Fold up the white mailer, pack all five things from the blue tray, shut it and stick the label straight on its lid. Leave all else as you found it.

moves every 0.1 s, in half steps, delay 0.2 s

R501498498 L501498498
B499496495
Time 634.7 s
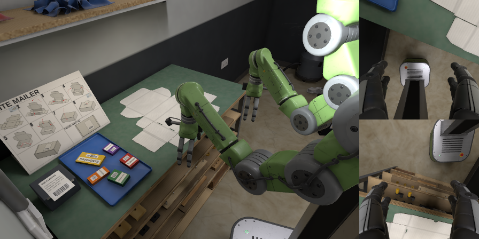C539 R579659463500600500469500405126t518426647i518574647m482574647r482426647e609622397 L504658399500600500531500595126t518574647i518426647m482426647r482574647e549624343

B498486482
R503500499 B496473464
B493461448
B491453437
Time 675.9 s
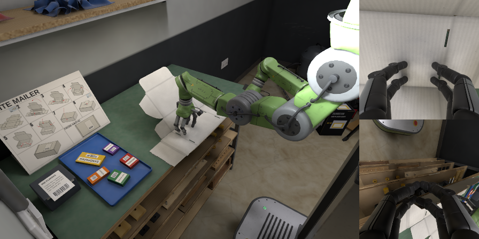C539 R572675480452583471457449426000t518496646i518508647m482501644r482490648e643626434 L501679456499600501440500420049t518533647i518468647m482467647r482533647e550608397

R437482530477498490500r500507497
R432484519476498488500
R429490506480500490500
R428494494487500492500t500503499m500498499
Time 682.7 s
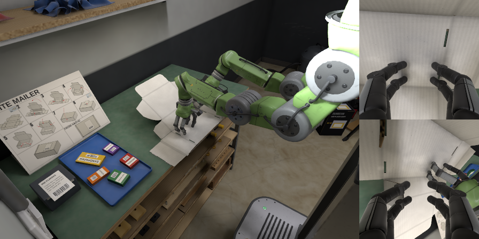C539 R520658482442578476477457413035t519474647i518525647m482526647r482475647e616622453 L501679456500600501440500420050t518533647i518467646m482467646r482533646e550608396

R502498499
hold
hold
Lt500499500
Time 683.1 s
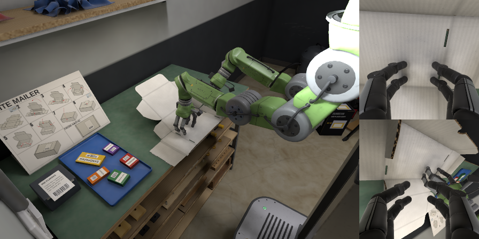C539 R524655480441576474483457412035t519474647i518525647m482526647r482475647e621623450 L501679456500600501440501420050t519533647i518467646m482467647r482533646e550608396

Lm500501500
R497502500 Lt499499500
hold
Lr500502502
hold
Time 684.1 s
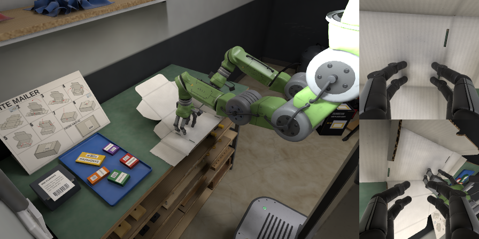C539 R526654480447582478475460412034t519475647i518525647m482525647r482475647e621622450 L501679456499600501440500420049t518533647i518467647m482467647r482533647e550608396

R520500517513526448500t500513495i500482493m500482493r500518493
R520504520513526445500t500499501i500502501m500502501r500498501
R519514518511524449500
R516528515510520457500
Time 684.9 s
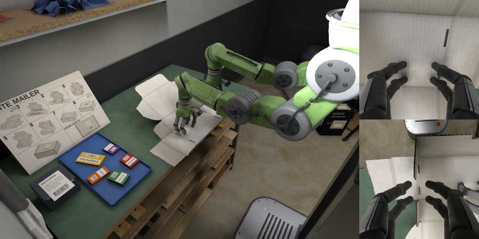C539 R536662486500600499437499422027t519478647i518521647m482521647r482479647e604610453 L501679456500600501440500420050t518533647i518467647m482467647r482533647e550607396

R500566500
R500538500 L504518495t501497500i500498501m500503500r500499501
R500522500 L492496486497502500500t501495500i500504500m500505500r500495500
R500520500 L477470480497504500500i500505500
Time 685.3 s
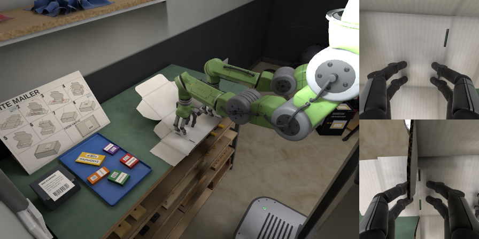C539 R536678485501600499437500422028t519478647i518522646m482522647r482479647e605616452 L501679456500600501440501420050t518533647i518467647m482467647r482533646e550607396

L466444478500506500500t500495500m500505500r500495500
Rt499500500r500498500 L460436480506506501500i500505500m500504500r500496500
R503518498r500498501 L441452479532504503500t500491498i500514497m500514497r500486497
Ri500500501e502502499 L426466481565504506500t500499500i500502500m500501500r500498500e497546417
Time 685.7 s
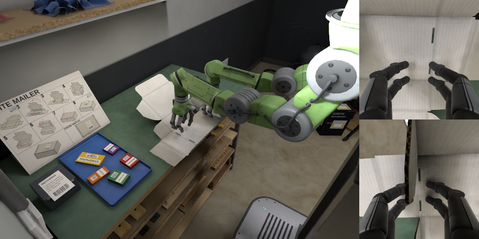C539 R536679486500600500437500422028t519478647i518522646m482521646r482479646e605617452 L496671452500600501437501422039t519527647i518471647m482473647r482528647e548605395

Rm500501501e503500500 L416474476583506507500i500499500e499560406
Rr500498501 L413474478586506508500t500504501i500496501
Ri500501501m500502501e500512500 L411474482587506509500e492522456
L411478485587504509500
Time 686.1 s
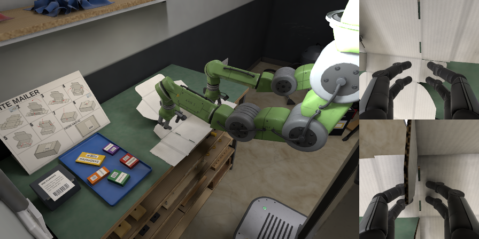C539 R536679486500600500437500422028t519478646i518521646m482521646r482478646e605616452 L481664449497590544434531432033t519524646i518475646m482476646r482524646e547611382

Rt499501500m500503501 L414484490582502508500r500501500
Rr500498501 L418492497570502507500
Ri500502501 L431506512545500506500
Rm500504502 L448518524521498504500
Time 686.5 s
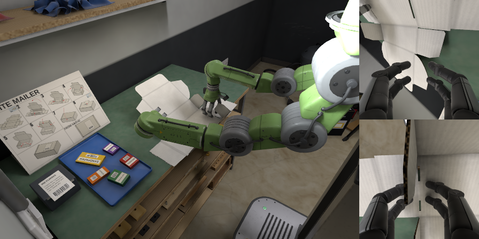C539 R536679486500600500437500422027t518478646i518521646m482521646r482478646e605617452 L463658448496551586430560461035t519525647i518475646m482474647r482525647e539615371

Rr500498502 L463526533508498501500
Rt500501501i500503502 L469524531
Rm500505502 L481514522e439432526
L493506510500500500500
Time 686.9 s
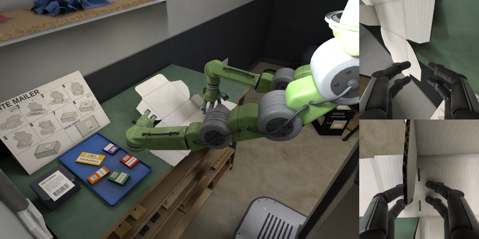C539 R536679486500600500437500422027t518478646i518521646m482521646r482478646e605617452 L452662452495536593428564472035t519525647i518475646m482474647r482525647e524609373

hold
Ri500503501m500505501
Rt500499500 Lm500501500
Rr500497501 L508502517497498502500t500499500i500501500m500502500r500498500e530532503
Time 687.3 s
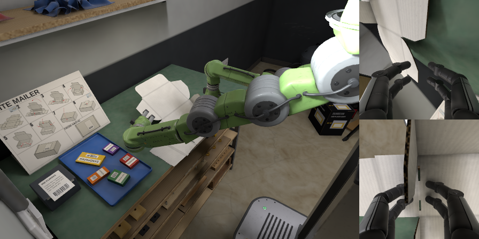C539 R536679486500600500437500422027t518479647i518521647m482521647r482479647e605617452 L450663454495536593428564472035t519525647i518475646m482474647r482525647e516600376

Ri500504501m500505501 L517508540494492505500t500492498i500511497m500512497r500488497e557558509
L528510554493490508500t500498500i500502500m500502500r500497500
Rt501499500m500506502e500512500 L533504557498496504500t500494499i500508498m500509498r500492498
L537498549502504499500t500488496i500516494m500516494r500484494e516508521
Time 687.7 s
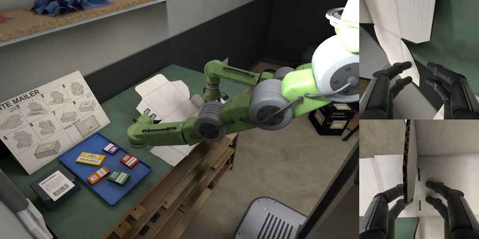C539 R536679486500600500437500422027t518478647i518521646m482521646r482478647e605616452 L452664459492538592428562468025t519521646i518480645m482480645r482520645e521606377

L535484526505516504500t500484494i500522491m500522491r500478491
Rr500496501 L532470503507526510500t500487495i500519493m500518492r500480492
L532468489509532516500t500491497i500518493m500513495r500480492
Ri500505502 L531466484509534518500t500491497i500515494r500480491
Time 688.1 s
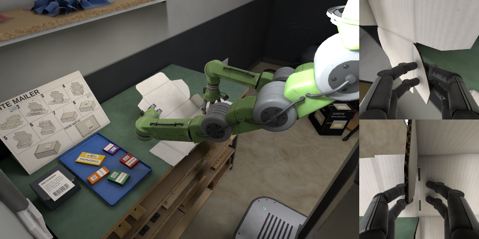C539 R536679486500600500437500422027t519478646i518521646m482522646r482478646e605616452 L459662466496537593425560473002t519509642i518490642m482496640r482512643e527609380

L530466480510534523500t500490496m500511496r500479491
Rm500507502r500497502 L530464480511534524500t500489494i500514493m500512494r500478489
Rt499500500i500506502 L529466478511534524500t500488493i500515492m500513494r500477489
L529470475512532526500t500487493i500516491m500514493
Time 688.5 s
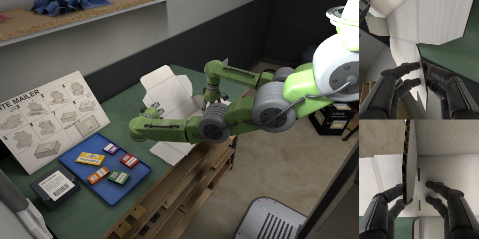C539 R535679486500600500437500422027t519478647i518521646m482521646r482477646e605616452 L465654462512530595414550495000t519508643i518494642m482497640r482511643e525608378

Ri500506502m500508502 L530478470515532529500t500487492i500517490m500515492r500476488
Rr500497501 L532486466517530532500t500486491i500518489m500517491r500476487
Ri500506502 L535488466518530534500t500485491i500519489m500518490r500475487
Ri500506502 L536490465518530534500i500520488
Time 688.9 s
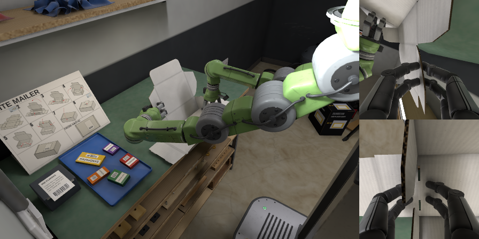C539 R536679486499600500437499422028t518478647i518521646m482521646r482478647e605616452 L471649457527524593407532519000t519508643i518494642m482497640r482510643e522606376

L535490463518530534500r500475487
R506514498t500503500i500500502m500501502r500502501 L530492467517526532500
R506498498t500505500i500496501m500497501r500505500 L518496481510518520500
R506478501500500497500m500496500r500505500 L507498492
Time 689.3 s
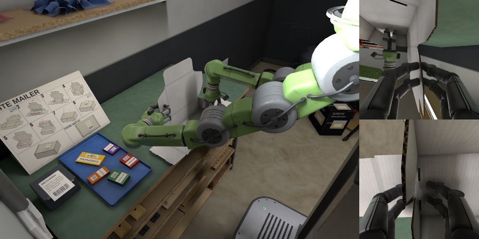C539 R536679486499600500438499422028t518478647i518522646m482522646r482479647e605616452 L478647450540518590408505540000t519508643i518494642m482497640r482510642e522607373

R504460502t500505500i500493499m500494499r500506499 L502498499497502502500
R504454502500498500500t500505500i500493499m500494499r500506499
R504470499t500505500i500494500m500495500r500505500 L506496498t500485490
Rt500505500i500495500m500495500r500505500 Li500521487
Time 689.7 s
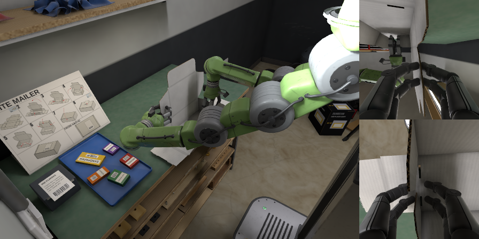C539 R536674486500600500438500422017t518484647i518516647m482518647r482484647e605615452 L479647448543517588410499544000t519508643i518494643m482497640r482510642e521607372

Rt500505500i500495500m500495500r500505500
Rt500505500i500494500m500495500r500505500
R501500502t500505500i500494500m500495500r500505500 Lr500476488
Rt500505500i500495500m500495500r500505500
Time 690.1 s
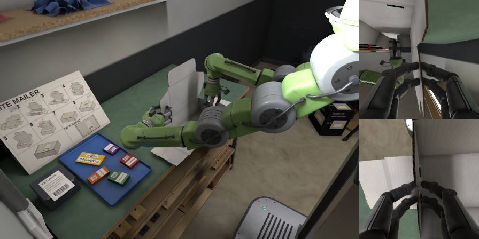C539 R536671486500600499438500421004t518490647i518510647m482512647r482490647e605614452 L479646448543517588410499544000t519507643i518494643m482497640r482510642e522607372

Rt501500500i500499499m500495500r500504500
Rt501507497i500489495m500492496r500509496
Rt500516491i500476486m500479488r500522487
Rt500525485i500465477m500468478r500533477
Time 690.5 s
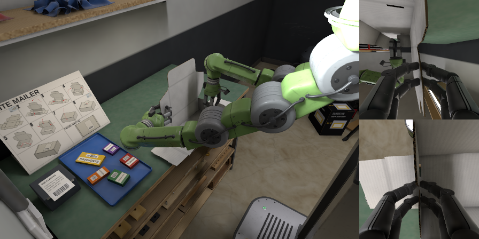C539 R536671486500600499438500421001t518492647i518508648m482509647r482493648e605614452 L479646448543517588410499544000t519507643i518494643m482497640r482510642e522607372

Rt500525484i500464475m500466477r500534476
Ri500465476m500467478r500533477
Rt500524485
hold
R504496499
Re498508501
hold
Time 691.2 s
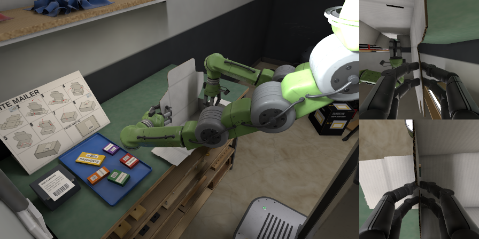C539 R536671486501600499438500421000t519494646i518506646m482507646r482495646e605614452 L479646448543517588410499544000t519507643i518494643m482497640r482510642e522607372

R503496500
hold
hold
R506498498t500519490i500472484m500474485r500526484 L508498497t499490494i500514492m500510497r500484494
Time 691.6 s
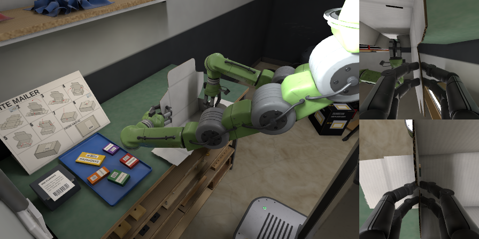C539 R536671486500600499438500421000t519494646i518506646m482507646r482495646e605615452 L479646448543517588410499544000t519507643i518494643m482497640r482510643e522609372

R509498496500498500500t500515492i500477488m500480489r500521488 L513498490497498502500t499493496i500509495m500505499r500489497
R512498493500496500500t500512494i500481491m500484492r500517491 L518498487t500496497i500505497m500501501r500494499
R512498493t500510496i500484493m500487494r500514494 L518498487498498501500t500498499i500503498m500498502r500496500e523516490
R508504494500498500500t500509496i501487494m501489495r501511495 L514498489500498503500t500500499i500501499m500497502r500498500
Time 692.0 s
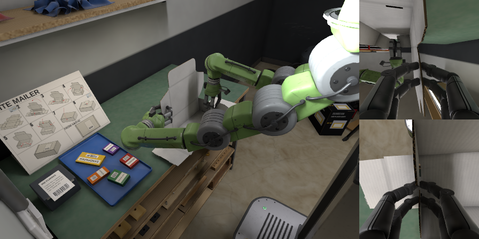C539 R537671486501600499439500421000t519494646i518506646m482507646r482494646e606615452 L480646447543518589410499544000t518508643i518493643m482496641r482510643e524611371

R502512496t500508497i501488495m501490496r501510496 Lt500501500i500500499r500500501
R498520497t500507497i501490496m501491497r501509496 Lt500502501i500499500m500498501r500502501
R498526497m501492497r501508496 Lt500499501i500502500m500502500r500499500
R499532498t500506497i501491496m501493497 Lt500501502i500501501m500500501r500496499
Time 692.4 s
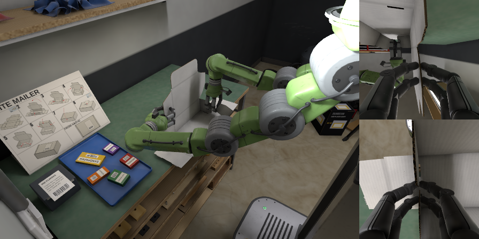C539 R538672485501600499440500420000t518493647i518507647m482508646r482494646e607615451 L483647445541519589409498542001t518509642i518492643m482493643r482510644e529614369

R500532497i501491496m501493497r501507497
R505530496m501493497 Lt500500501i500502500m500501500
R505528496i501492497r501506498 Lr500497499
R506528495t500505498i501492497m501493498
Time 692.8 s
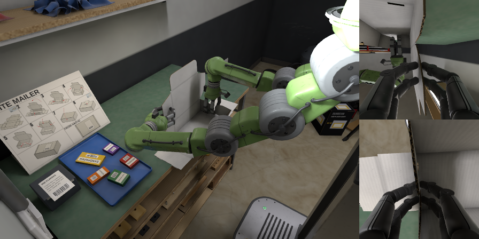C539 R536675484500600499440500420000t518493647i518507647m482508646r482494646e606616451 L482647445541519589409498542003t518510644i518491644m482492644r482510645e528614370

R505528494i501492497m501494498
R504522495m501494498r501506498
Li500501500
L501498502
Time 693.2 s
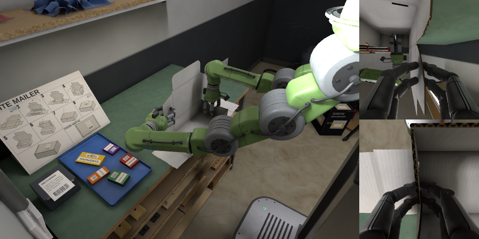C539 R536679484500600500440500420000t518493647i518507647m482508646r482494646e606617451 L482646445541519589409498542002t518509645i518491644m482492644r482509645e529614370

R508516497 Lm500501500
hold
hold
hold
hold
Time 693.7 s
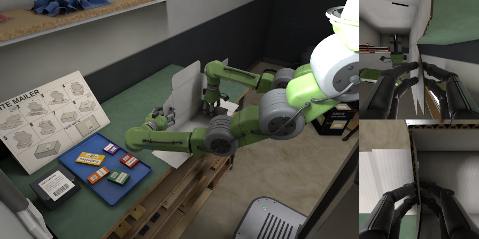C539 R536679484500600500440500420000t518492647i518507646m482508646r482493646e606617451 L482646445541519589409498542002t518509645i518491645m482492645r482509645e528614370

hold
R510518493499502498500t501508497i500490496m500491497r500509496
R511518492499504498500t501516492i500479489m500481490r500520489 Lt500503500i500498500m500498500r500501500
R513518490t501524486i500469480m500470481r500531480 L501498502t500507501i500493501m500493501r500507501
Rt501526484i500466477m500467479r500533478 Lt500509502i500490502m500490502r500510502
hold
Rr500532479 L499498496498500501500m500495501
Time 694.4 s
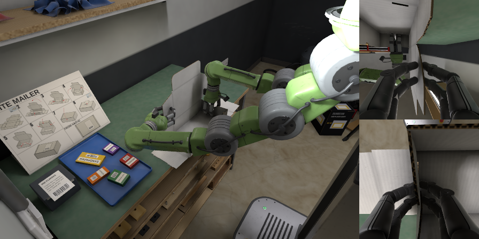C539 R536679483500600500439500421000t518493646i518506646m482507645r482494645e606617451 L482646445541519589409498542007t518512645i518489645m482490645r482510645e528614370

L481496474491504504500
L463494451483506508500
L451492439478508511500
L455496444476506508500t500497500i500502500m500503500r500497500
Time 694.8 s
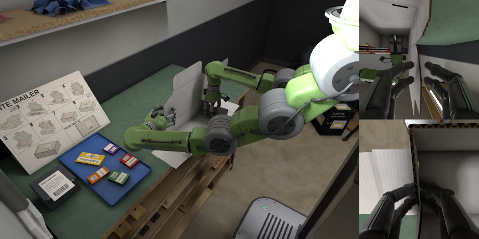C539 R536679483500600500439500421000t518493646i518506646m482507645r482495645e606617451 L481646443542521588410498543021t518519647i518482646m482482646r482518647e527612369

L466510468466488488500t500494500i500505500m500505500r500495500
L482530496455468464500
L490538513448454451500t500494500i500505500m500505500r500495500
L489538518449452449500t500494500i500505500m500505500r500495500
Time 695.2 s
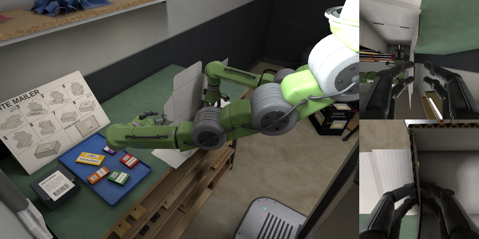C539 R536679483500600500439500421000t518493646i518506646m482507645r482495645e606617451 L471647433542537583410505543017t518516647i518483647m482484647r482517647e519604367

L488540517449452449500t500495500i500505500m500505500r500495500
L486540515449452449500t500494500i500505500m500505500r500495500
L488538517450454450500i500505500m500505500r500495500
L489538518453458455500i500505500m500505500r500495500
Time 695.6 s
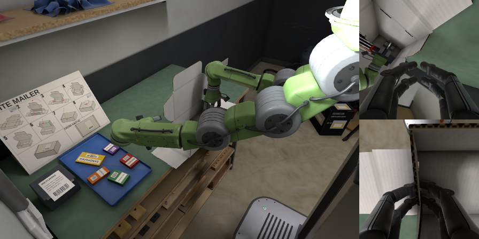C539 R536679483500600500439500421000t518493646i518506646m482507645r482495645e606617451 L468656435532553578412548504004t518509647i518489647m482489647r482511647e522606369

L497534520467470470500t500496498i500504498m500504498r500496498
L506532521482484486500t500488494i500516492m500515492r500484492
L510532520490492493500t500494497i500508496m500508496r500492496
L508530521492494493500t500496498i500506498m500505498r500495498e477468523
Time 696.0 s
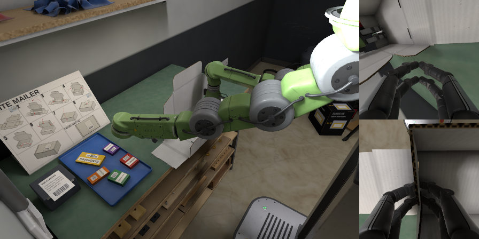C539 R536679483500600500439500421000t518493646i518506646m482507645r482495645e606617451 L466664439530567568435567463000t518506647i518492647m482493647r482507647e518600375

L508528521494494495500i500505498m500504498r500496498e474460522
L513520510495496496500t500497498m500504498e509518506
L521506492i500505498r500496498e549580485
Re502500499 L533500477497498500500e563594474
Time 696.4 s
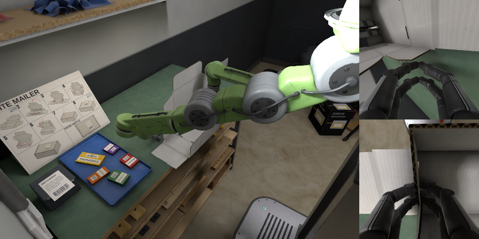C539 R536679483500600500439500421000t518493646i518506646m482507645r482495645e606618451 L467672443531569566441568456000t518505647i518493647m482494646r482506646e514594379

L535496476498500501500e556568478
L541498479497500502500e551554481
L556500481496500501500i500504498e564560482
L572500488494498502500e577564482
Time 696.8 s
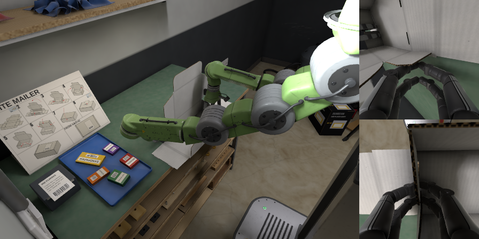C539 R536679483500600500439500421000t518493646i518506646m482507645r482495645e606618451 L472672440530570564442567454000t518505646i518493647m482494646r482506646e524610375

R506516495500502500500 L580502500492498506500
L583504510488496514500m500504498
R508516497 L583506517487494525500t500497498
L575506526487494530500r500496498
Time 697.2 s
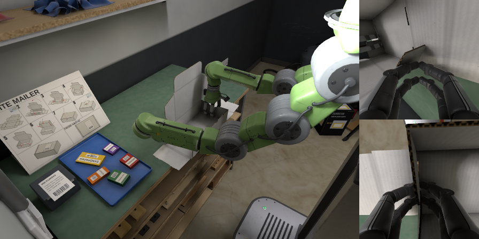C539 R536679483500600500439500421000t518493646i518506646m482507645r482495645e606618451 L484673438527574562441563450000t518505646i518493646m482494646r482506646e540623372

L561506541492496526500t500497499m500502499r500496498
L538504557496496518500t500497499i500503498
L512502569
L495500559500500503500
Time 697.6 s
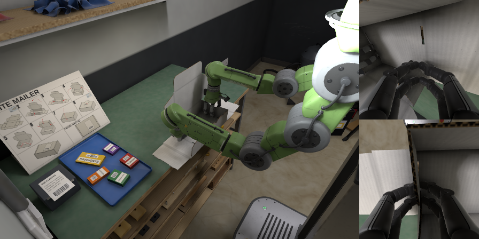C539 R536679483500600500438500421000t518493646i518506646m482507645r482495645e606618451 L498674443510583556433547442000t518505646i518493646m482494646r482507646e559631369

L494498532
L502486499i500504499
L510460470
L511432454t500498499
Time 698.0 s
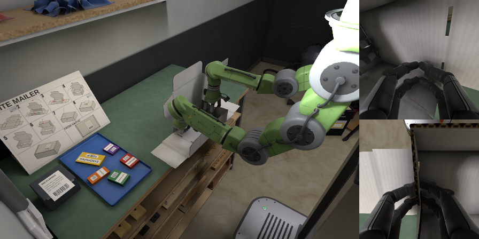C539 R536679483500600500438500421000t518494646i518506646m482507645r482495645e606618451 L499675454506583555432544441000t518505646i518492646m482494646r482507646e558630374

L503406455
L510396483500496510500
L531404531500490533500
L554416572500484550500
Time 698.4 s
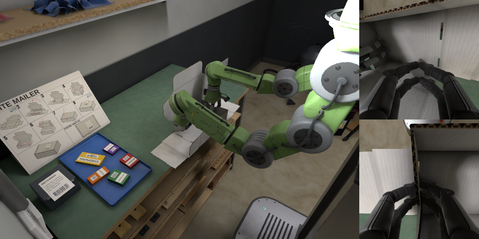C539 R536679483500600500438500421000t518494646i518506646m482507645r482495645e606618451 L501662446505583555432543441000t518505646i518492646m482494646r482507646e560630371

L562418586503480558500
L553430570505484549500
L528464537503492528500
hold
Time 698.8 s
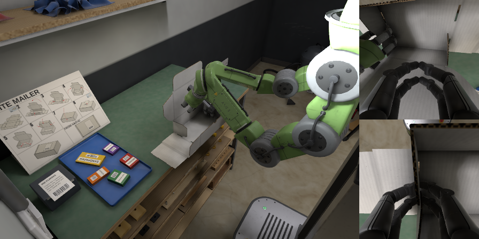C539 R536679483500600500438500421000t518494646i518506646m482507645r482495645e606618451 L508643457474580555428522434000t518505646i518492646m482494646r482507646e569631372

hold
hold
L502498499
L502496503
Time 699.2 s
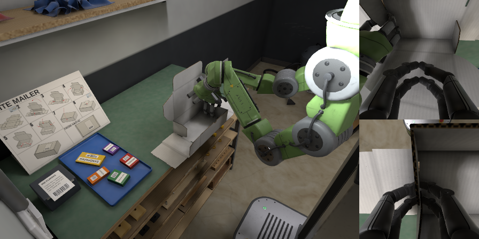C539 R536679483500600500438500421000t518493646i518506646m482507645r482495645e606618451 L511639462463575555429515431000t518505646i518492646m482494646r482507646e572631373

L499484528502496509500
L492470559500494517500
L475470577501494514500
L457482575
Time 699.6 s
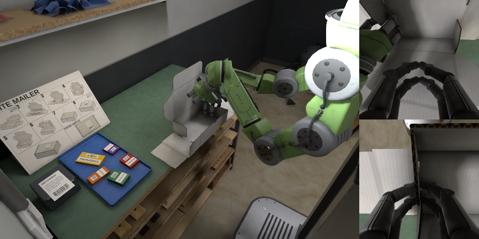C539 R536679483500600500438500421000t518494646i518506646m482507645r482495645e606618451 L511637464461574555429514431000t518505646i518492646m482494646r482507646e571631374

L441502567
L435516554499502498500
Re502502499 L460520493494504485500r500497499e465492517
L493516425487504467500m500503499
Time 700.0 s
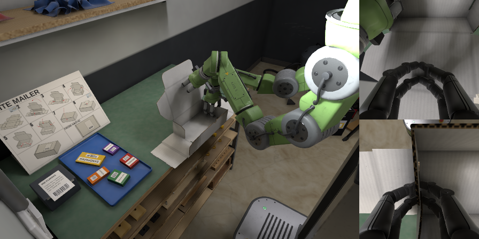C539 R536679483499600500438500422000t518494646i518506646m482507645r482495645e606618451 L503634479455571554430509429000t518505646i518492646m482494646r482507646e565626387

L513516385482506456500
L517514380481508454500
L517518380481508454500
L518522381480506457500
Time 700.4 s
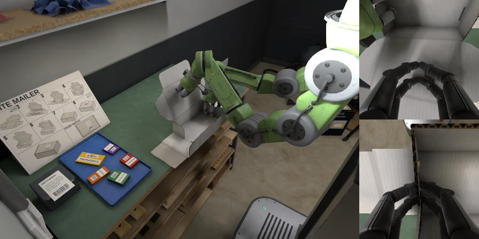C539 R536679483499600500438500422000t518494646i518506646m482507645r482495645e607618451 L500638469471582549431517430000t518505646i518492646m482493646r482506645e559624386

L519530383485504464500
L519536383489504468500
L520540384491504474500
L523542387493504478500
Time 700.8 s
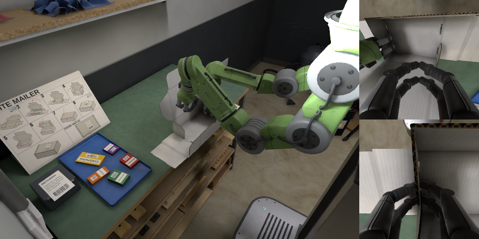C539 R536679483500600500438500421000t518494646i518506646m482507645r482495645e606617451 L504642445498592540434529430000t518505646i518492646m482493646r482507646e557623377

Re502508499 L529546390494502482500e546492445
Re502510499 L536548392498502487500e559494445
L540552400501502492500
L536562415
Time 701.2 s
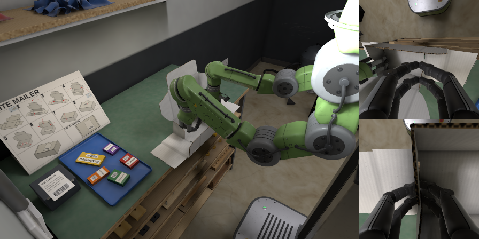C539 R536679483500600500438500421000t518494646i518506646m482507645r482495645e606618451 L508651422513592536438536430000t518505646i518492646m482493646r482507646e563623366

L519582453500500497500
L501600494
L473572528496500498500
L455526544494500495500
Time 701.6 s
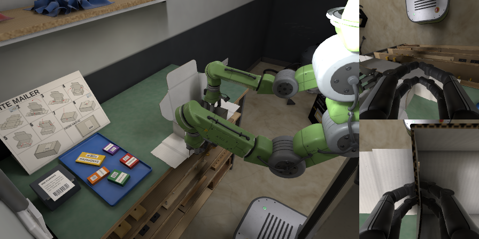C539 R536679483500600500438500421000t518494646i518506646m482507645r482495645e606618451 L515664405517591537439539431000t518505646i518492646m482493646r482507646e574627358

L452496556492500493500
L463492563494500492500
L479492571491500492500
L490494576491498492500
